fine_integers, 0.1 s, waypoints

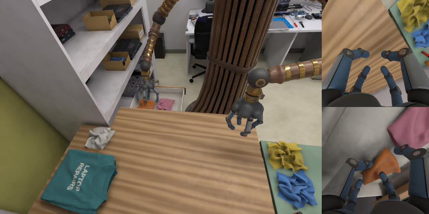R 529 -336 717, 34 26 -91, 72 55 42, 35, tips 0 -25 179, 82 0 179, 0 30 179, -77 0 179. L 449 411 969, 15 9 -98, -64 76 -3, 55, tips 0 37 179, 37 0 179, 0 -37 179, -38 0 179. Base. Camera 1010 542 1699, -38 -55 -74, -74 66 -11
52869,-33613,71698,12910,25894,5751,3485,0,-2466,17899,8240,4,17898,28,2979,17880,-7746,4,17904,44925,41074,96932,-10216,27843,524,5473,0,3711,17877,3745,-11,17895,25,-3722,17894,-3767,-13,17868,0,0,0

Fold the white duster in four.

51350,-34730,74252,13193,26439,4607,3501,0,-2523,17940,8209,4,17898,29,3001,17883,-7708,4,17904,44939,41073,96922,-10124,27855,524,5551,0,3723,17883,3733,20,17911,36,-3722,17894,-3804,-13,17933,-34,6,4
